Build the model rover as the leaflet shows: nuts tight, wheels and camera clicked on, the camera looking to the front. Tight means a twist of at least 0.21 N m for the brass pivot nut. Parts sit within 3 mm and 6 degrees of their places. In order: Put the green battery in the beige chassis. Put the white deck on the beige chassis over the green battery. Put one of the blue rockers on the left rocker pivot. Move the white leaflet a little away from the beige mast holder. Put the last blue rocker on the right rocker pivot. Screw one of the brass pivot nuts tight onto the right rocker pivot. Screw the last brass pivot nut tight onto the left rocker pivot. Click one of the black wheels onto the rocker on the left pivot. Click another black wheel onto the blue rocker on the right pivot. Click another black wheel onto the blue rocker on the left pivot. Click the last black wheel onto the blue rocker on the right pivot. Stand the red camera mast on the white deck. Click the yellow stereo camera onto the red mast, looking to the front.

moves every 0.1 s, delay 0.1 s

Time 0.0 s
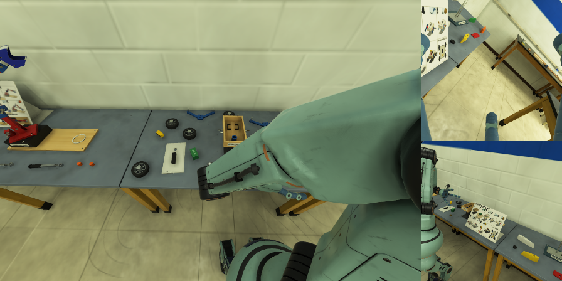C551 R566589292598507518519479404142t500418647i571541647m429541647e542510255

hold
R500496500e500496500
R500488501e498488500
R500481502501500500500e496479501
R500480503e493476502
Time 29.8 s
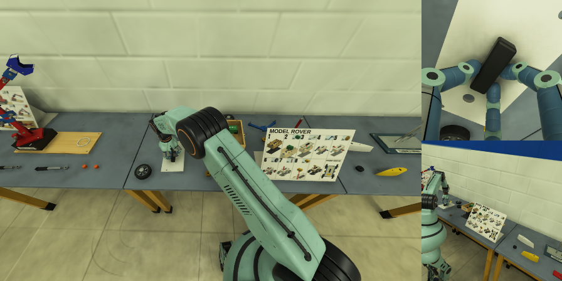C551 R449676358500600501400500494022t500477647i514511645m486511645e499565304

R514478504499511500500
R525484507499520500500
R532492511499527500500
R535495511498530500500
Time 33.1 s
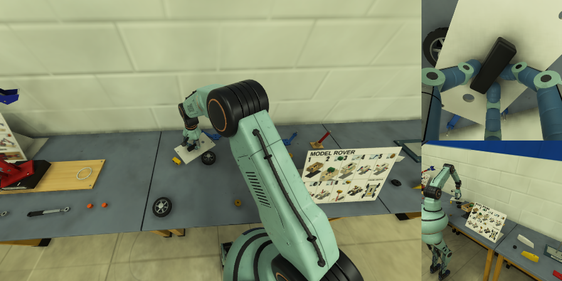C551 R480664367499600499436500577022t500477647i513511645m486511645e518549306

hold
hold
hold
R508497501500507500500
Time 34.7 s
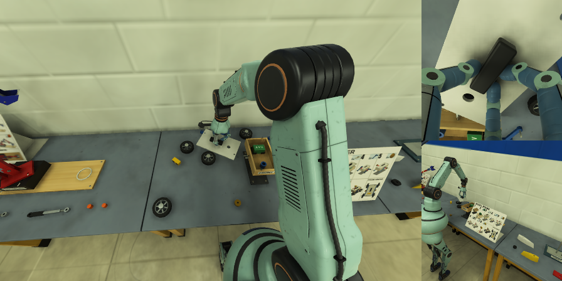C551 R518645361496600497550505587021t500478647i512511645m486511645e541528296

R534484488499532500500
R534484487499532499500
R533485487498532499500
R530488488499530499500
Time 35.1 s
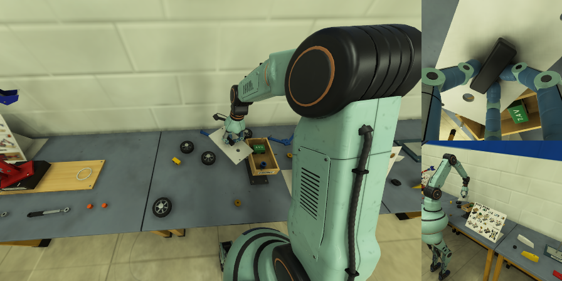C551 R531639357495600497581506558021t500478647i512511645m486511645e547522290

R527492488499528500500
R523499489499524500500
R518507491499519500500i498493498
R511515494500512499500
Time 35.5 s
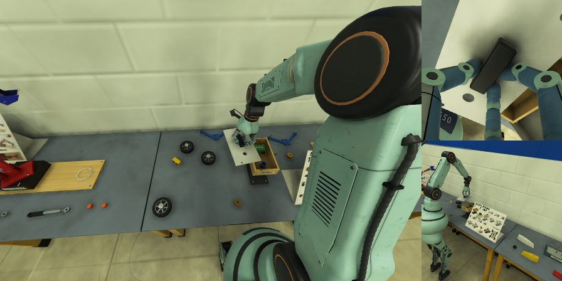C551 R544636351493600499598507516021t500478647i512511645m486511645e552518284

R505517497500506499500
R502511499
R501504500500501500500
hold
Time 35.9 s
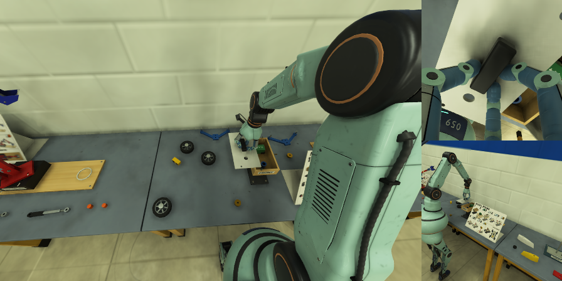C551 R546642350494600499600506508021t500478647i513511645m487511644e553519286

R500499500
R502499500
R511500501
R523502501499500500500
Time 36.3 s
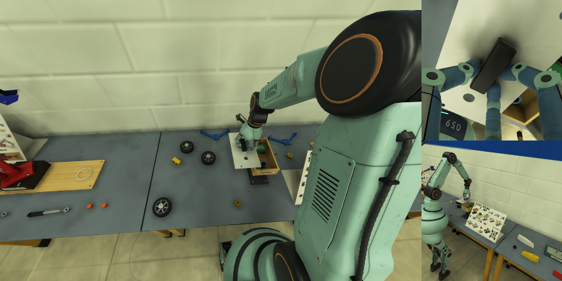C551 R547642350494600499600506507021t500477647i513511645m487511644e554519286

R533503500499500501500i497495498
R539504500499500501500
R537503500499500500500
R531502501499501500500
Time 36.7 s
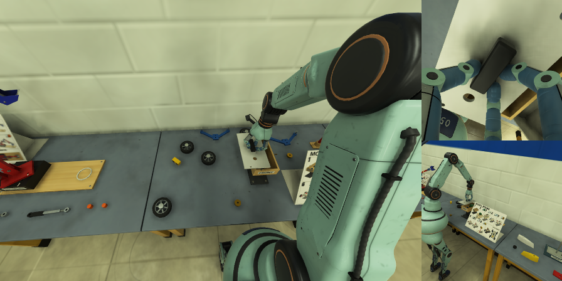C551 R559643350493600498599507507021t500478647i512511645m487511644e558520287

R524502500499501500500
R518502500499500500500
R510504500
R503507500
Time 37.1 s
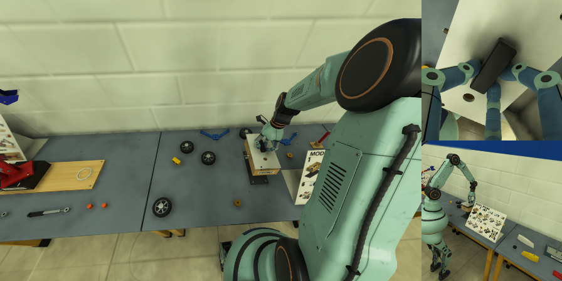C551 R571644350492600496599508506021t500478647i512511645m487511644e564522289

R500505500
hold
hold
R500501500
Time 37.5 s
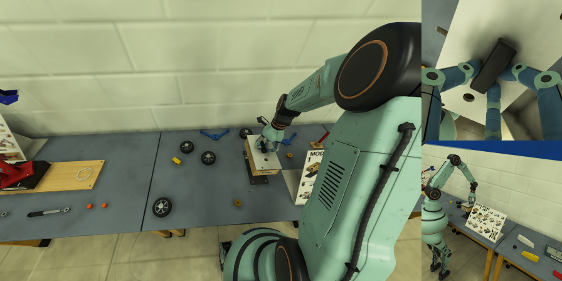C551 R571646350492600496599508506021t500478647i512511645m487511644e564523290

R500503501
R500503501500499500500
R500503500
R500503500
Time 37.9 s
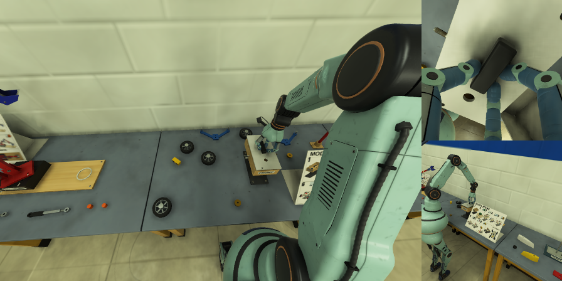C551 R571647350492600496599508507021t500478647i512511645m487511644e564523291

R500503500
R500503500
R500503500i497493498
hold
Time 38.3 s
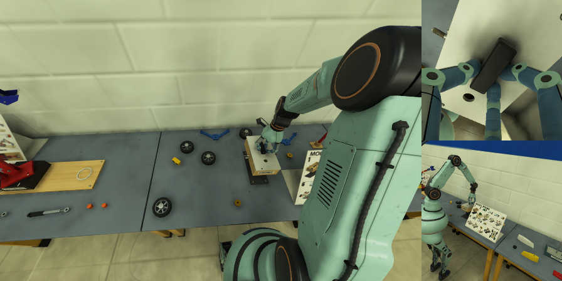C551 R571649350492600496599508507021t500478647i512511645m487511644e564524292

hold
hold
R500502500
R500504500
R500505500
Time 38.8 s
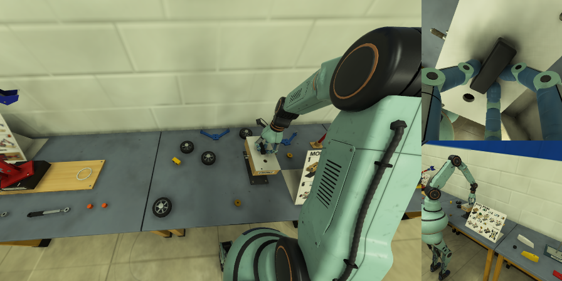C551 R571650350492600496599508507021t500478647i512511645m487511644e564524292

R500504500
hold
R500502500
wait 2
Rt500507498i498495499m502497499
R500501500t500502500i499498500m501499500
R500500500t500499500i501501500m499501500
R500500500t500497500i503501500m497501500
R500500500t500495499i505502500m495502500
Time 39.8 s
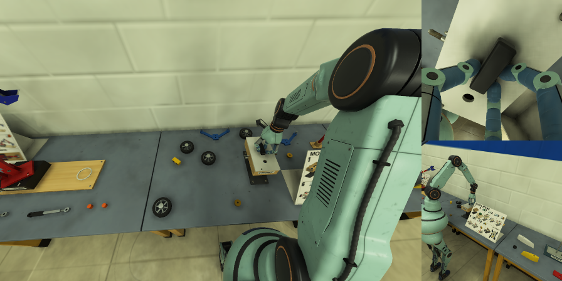C551 R571651350492600496599508507023t500476648i512512645m486512645e564525293

Rt500488499i516506501m485506501
Rt500491499i515505501m487505502
Rt500495499i513504501
Ri510503502
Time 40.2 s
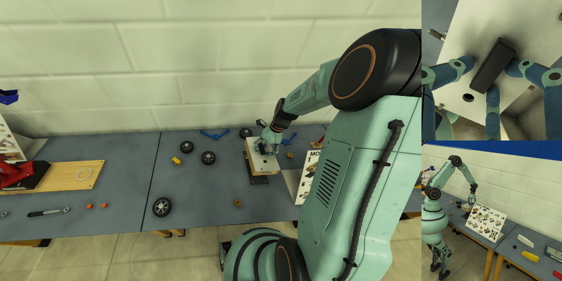C551 R571650350492600496599508507047t500466647i524516645m474516646e564524293

R500496500t500495500i514506501m493503500
R501484500i514506501
R500471504500498500500i507504500
R495465513501490500500i499500500m497501500
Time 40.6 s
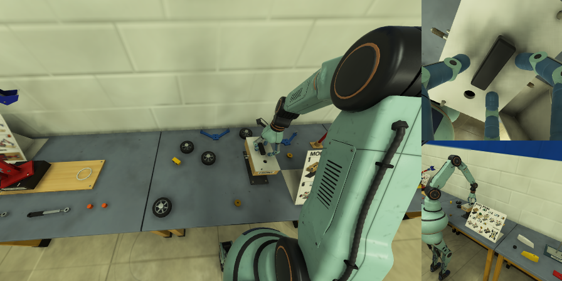C551 R571647350492600496599508507061t500462647i536520646m468519646e564523291

R488469522502481500500
R480484531504473501500
R474499536505468501500i498499500
R470508535504466500500
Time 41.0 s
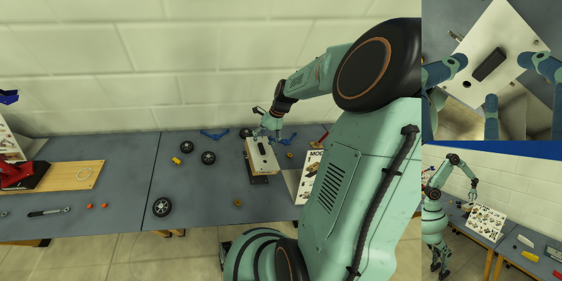C551 R567636360493600498594507533064t500461647i536521646m466520646e561522290

R468512533504466500500
R467514532505466501500
R467515529504467501500
R466517527503467500500
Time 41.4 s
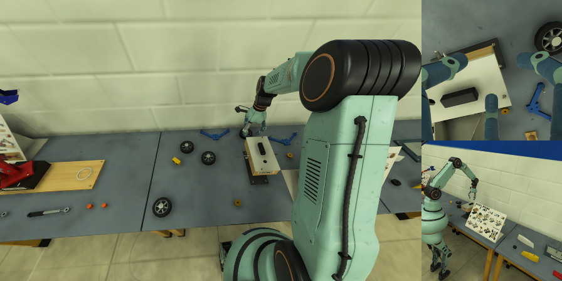C551 R551641376493600500561504579063t500461647i535520646m466520646e555532303

R466520524503467500500
R467523520502467501500
R467526517501466501500
R468529513499466500500
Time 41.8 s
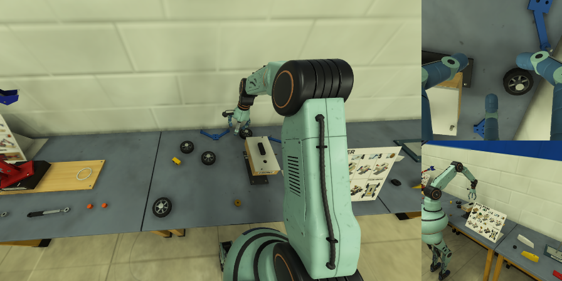C551 R537650385492600499515502599063t500461647i535520646m466520646e548544312

R470530510499466500500
R472530509499466500500
R474527511499466500500
R476521515500466500500
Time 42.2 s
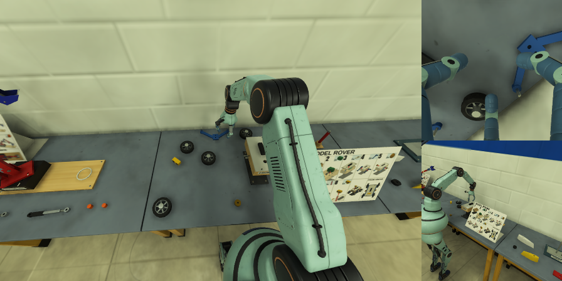C551 R524663390495600493464505593063t500461647i535520646m466520646e540559320

R479514520502467501500
R481508525504469500500
R484505528506472500500
R486506527506475500500
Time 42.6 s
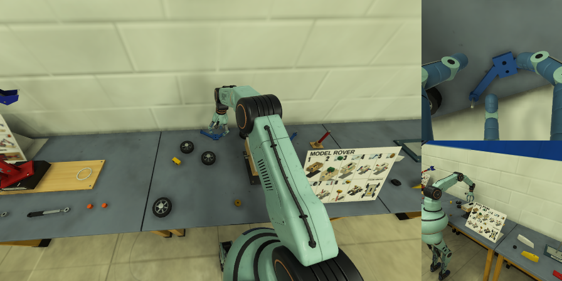C551 R515668399498600494425503566063t500461647i535520646m466520646e535573325

R490510522506480499500
R494516514504488499500
R497517507503495500500
R499510503
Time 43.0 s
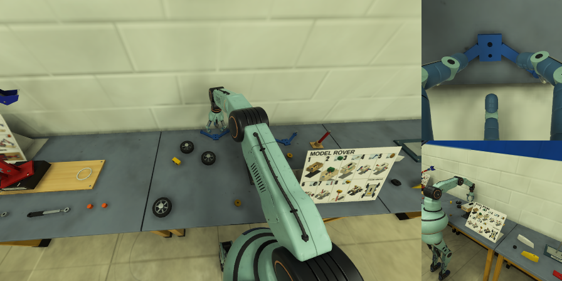C551 R512673407500600500411500546063t500461647i535520646m465520646e533583327

R500502501
R500500500500500500500
hold
hold
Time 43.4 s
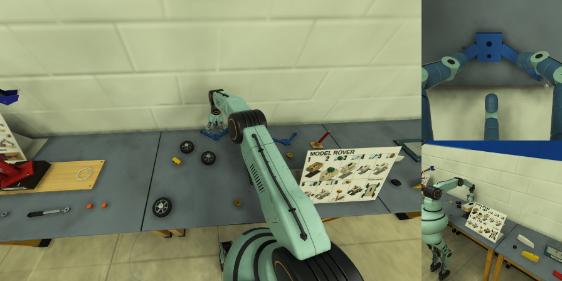C551 R511675408500600501410499544063t500461647i535520646m465520646e533584327

R502511497
R503521495
R503525495
R501522497
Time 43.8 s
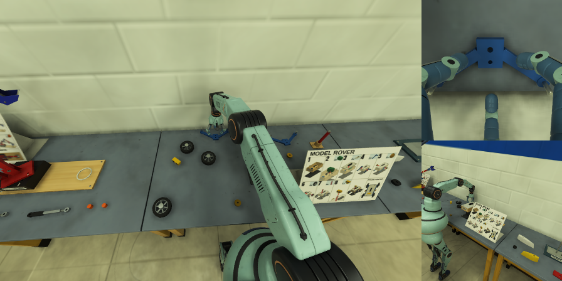C551 R512681406500600501410499544063t500461647i535520646m465520646e533586327

R500519499
R500515500
R500512500
R500509501
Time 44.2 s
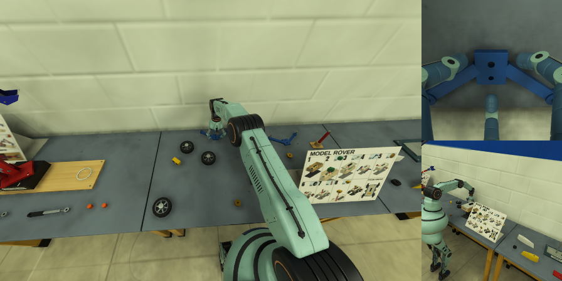C551 R512689406500600501410499544063t500461647i535520646m465520646e533591328

hold
hold
Rt500505500i496498500m504498500
hold
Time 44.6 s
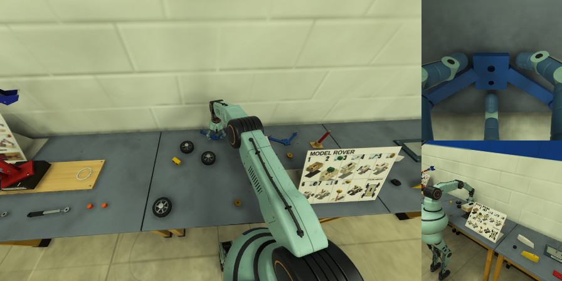C551 R512690406500600501410499544063t500461647i535520646m466520646e533592328

Rt500505500i496498500
R500501500t500505500i496498500m504498500
Rt500505500i496498500
Rt500505500i496498500m504498500
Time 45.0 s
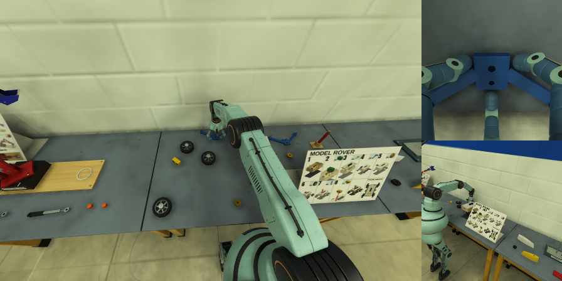C551 R512690406500600501410499544051t500467647i530517646m471517646e533592328

Rt500505500i496498500m504498500
Rt500505500i496498500
Rt500501500i496498500m503498500
Ri501500500m503498501
Rt500504498i496498498m503498499
Rt500509497i492496497m507496497
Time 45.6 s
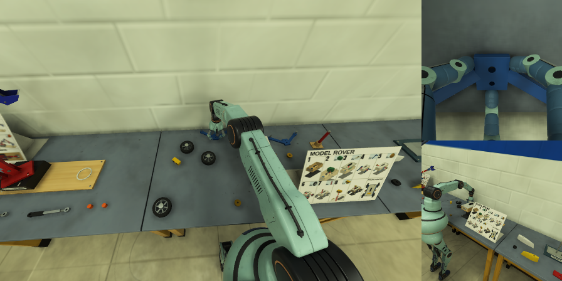C551 R512690406500600501410499544046t500469647i528516647m474515647e532592328

Rt500510497i489494496m509495496
R500500500i490494497
R500495500
R500489500i491494497
R500482500
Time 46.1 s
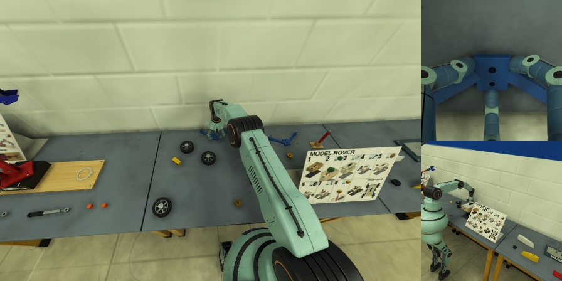C551 R512688406500600501410499544043t500471646i526516646m475515646e533590328

R500478499
R500477500
R500479500
R500488499
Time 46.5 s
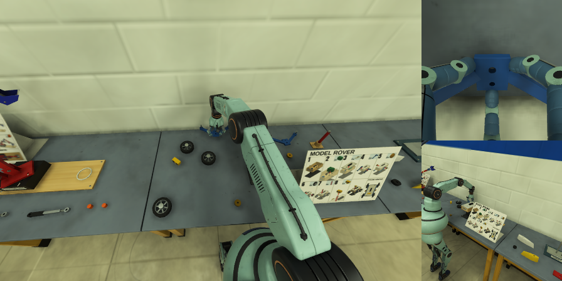C551 R512679406500600501410499544043t500471646i526516646m475515646e533583327

R500495500
hold
R500500500
R500498499500500499500
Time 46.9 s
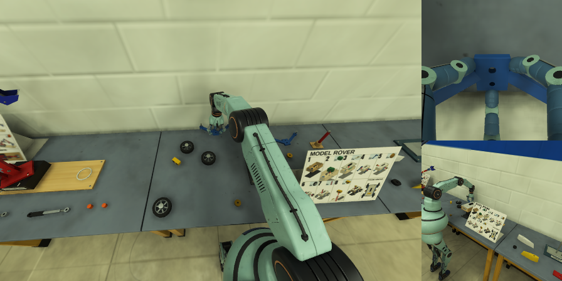C551 R512678406500600501410499544043t500471646i526516646m475515646e533582327

R502489495498498497500
R506479489496495495500
R513475478493491490500
R519476468489486484500
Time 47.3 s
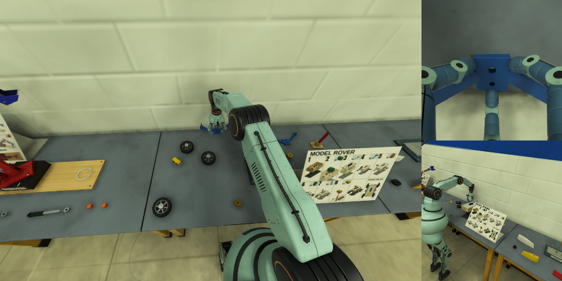C551 R516671400508600496408509537043t500471646i526516646m475515646e532575325

R523478462486483480500
R524479460484483479500
R522481461483483478500
R520483462483482478500
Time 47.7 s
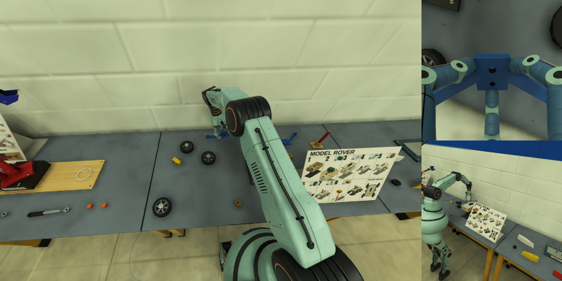C551 R526661383540590481409542508043t500471646i526516646m475515646e528567321

R515487464482482479500
R511490465481482479500
R506497467481482479500
R503502468481481479500
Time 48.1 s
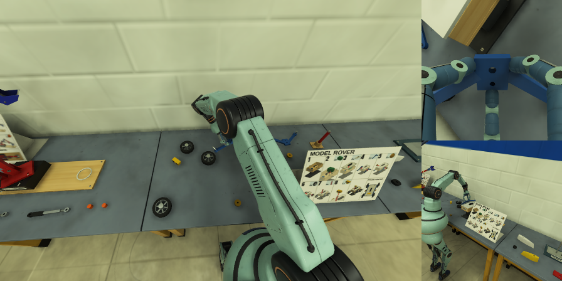C551 R532656368570567475428563471043t500471646i526516646m475515646e520566318

R500506470481482480500
R497509472481482480500
R496511475482482481500
R495512477482482481500
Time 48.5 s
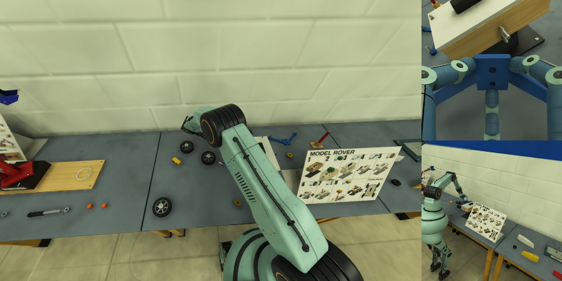C551 R532658358589541481456567440043t500471646i526516646m475515646e512571316

R497512480484483482500
R499511483485485483500
R505509488488487485500
R512507491490490488500
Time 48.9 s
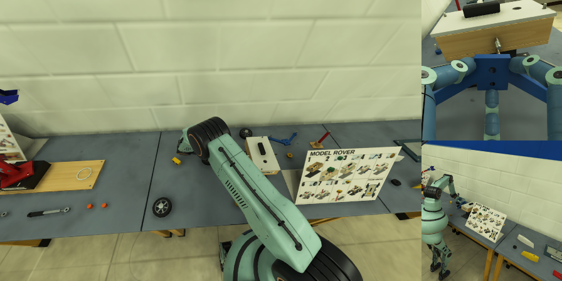C551 R532662350599514498490557419043t500471646i526516646m475515646e502581312

R516505495494494493500
R518503498497497496500
R512501499t500507498m509494496
hold
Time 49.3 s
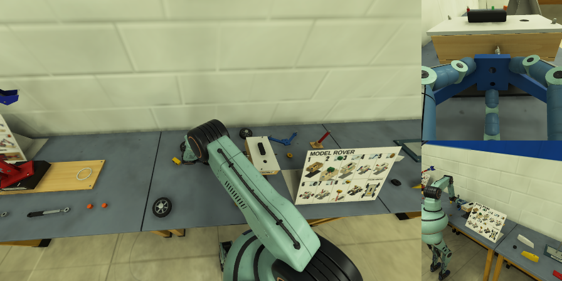C551 R539664348600504506503551414043t500471646i526516646m475515646e502584313

R500500500500500500500
hold
R501500500
R504500498499500500500
R507500497499500499500
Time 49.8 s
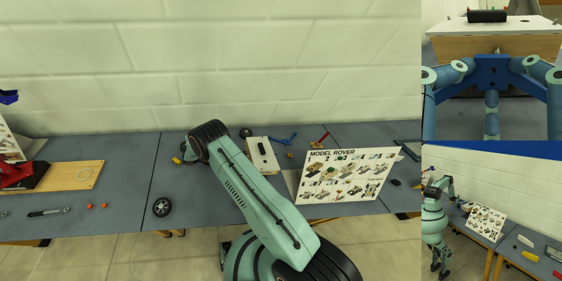C551 R539664348600504506503551414043t500471646i526516646m475514646e502584313

R508500496
R508500496499500499500
R505500498
hold
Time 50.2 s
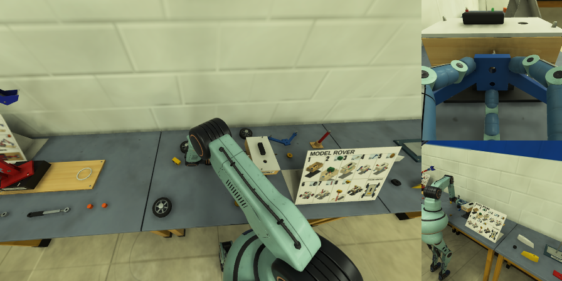C551 R543664347600503506504549413043t500471646i526516646m475514646e504583314

hold
hold
R501500500500501499500
R502500500500501498500
R503500500
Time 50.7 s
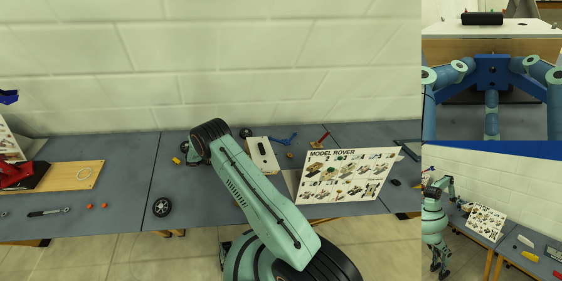C551 R543664347600502505503549413043t500471646i526516646m475514646e504583314

R503500500
R503500500
R503500500
R504500500
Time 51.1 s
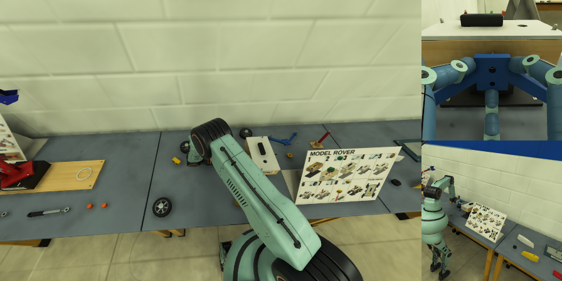C551 R544664347600501505504549413043t500471646i526515646m475514646e504584314

R504500500
R503500500
R503500500
hold
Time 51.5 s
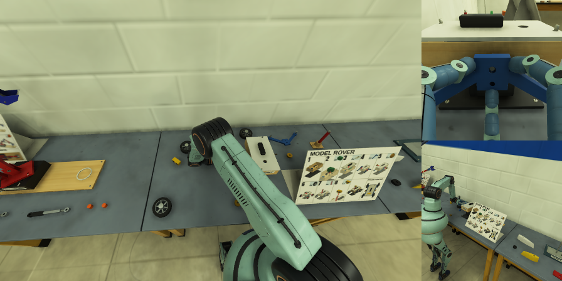C551 R546664347600501505504549413043t500471646i526515646m475514646e505583315

hold
hold
R503500501
R506500501i491494497m509496497
R508500501
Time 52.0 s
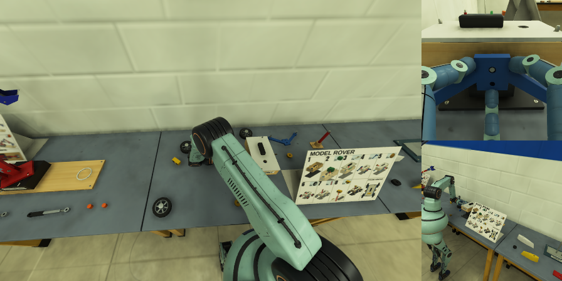C551 R547664347600501505504549413043t500471646i526515646m475514646e506583315

R508500500
R508500500501500500500
R507500501
R506500501
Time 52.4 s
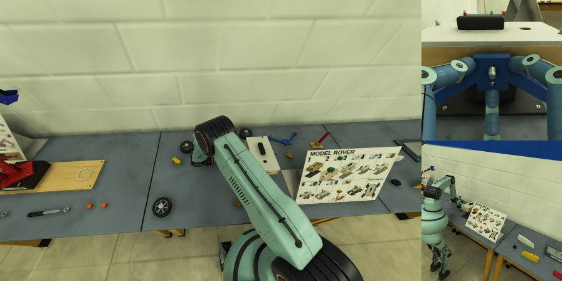C551 R550664347600501505504550413043t500471646i527515646m476515646e507582316

R505500500
R503500500
R503500500
Rm509494497
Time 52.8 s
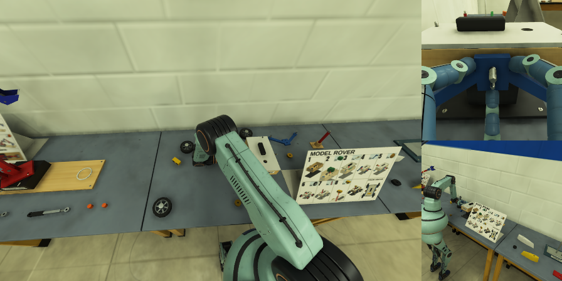C551 R551664347600501505504550413043t500471646i527516646m475515646e508582317

hold
Rt500505499i493496498m506495498
R502500500t500502499i497499499m502498499
R501500500t500499500i501500500m499501500
R500500500t500497500i503501500m497502500
Rt500495500i504502500m496503500
R500500500t500491500i507504500m493504500
Rt500490500i504503500
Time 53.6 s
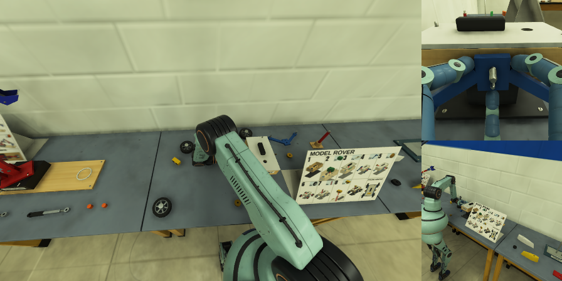C551 R551664347600501505504550413053t500466646i531518646m471518646e508582317

Rt500491500
Rt500498500
Rt500503501i496498501m503497501
Ri496498501m503497501
